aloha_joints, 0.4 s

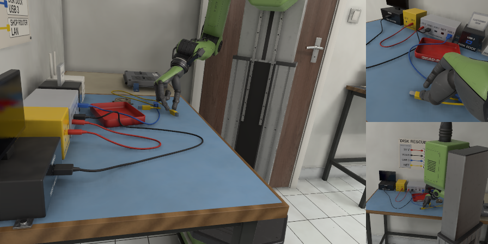R joints -25 11 117 -50 55, 376 -199 28, 24 36 -90, 79 -61 -3, 1, tips 16 35 124, 16 59 126, 6 44 74, -10 40 66. Torso joints 772. Base. Camera 1132 177 268, -87 -37 -33, -42 90 10
[-0.440, 0.200, 2.050, -0.881, 0.963, 0.01, 0.016, 0.035, 0.124, 0.016, 0.059, 0.126, 0.006, 0.044, 0.074, -0.010, 0.040, 0.066, 0.772, 0.000, 0.000, 0.000]

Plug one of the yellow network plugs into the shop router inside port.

[-0.464, 0.187, 2.052, -0.860, 0.953, 0.04, 0.014, 0.033, 0.124, 0.015, 0.060, 0.126, 0.006, 0.044, 0.074, -0.010, 0.040, 0.066, 0.771, 0.000, 0.000, 0.000]
